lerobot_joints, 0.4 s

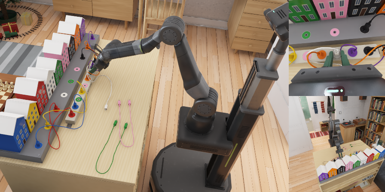R joints 8 39 77 12 28 -17, 708 -135 914, 60 1 -80, 1 -100 -1, 24. Torso joints 363. Base. Camera 298 1066 1962, 6 -71 -70, -99 -15 7
{"j1.pos": 8.1, "j2.pos": 39.1, "j3.pos": 77.0, "j4.pos": 11.6, "j5.pos": 27.9, "j6.pos": -16.8, "grip.pos": 22, "t1.pos": 362.6, "forward.pos": 0.0, "left.pos": 0.0, "turn_left.pos": 0.0}

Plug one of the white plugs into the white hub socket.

{"j1.pos": 8.2, "j2.pos": 38.2, "j3.pos": 77.5, "j4.pos": 11.9, "j5.pos": 27.9, "j6.pos": -17.1, "grip.pos": 22, "t1.pos": 362.5, "forward.pos": -0.1, "left.pos": 0.0, "turn_left.pos": 0.0}
